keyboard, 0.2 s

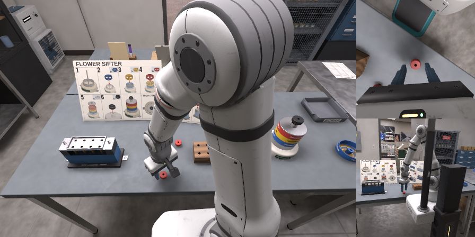R -58 639 308, 0 100 0, -78 0 -63, 48. Base. Camera 684, 0 73 68, 100 0 0

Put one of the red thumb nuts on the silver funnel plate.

> f14
